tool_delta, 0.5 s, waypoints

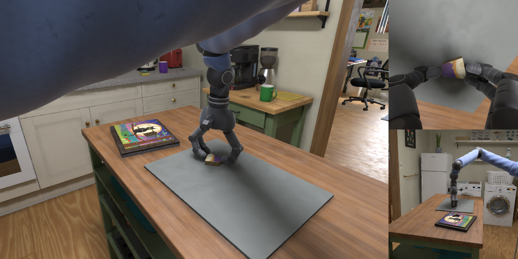R 67 379 658, -2 100 2, -84 -3 55, 50, tips 0 -37 160, 15 35 162, -15 36 162. Base. Camera 403, 0 39 92, 100 0 0

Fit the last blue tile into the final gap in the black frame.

R500500500500500500494t500502499i500495498m500498498 B500500500
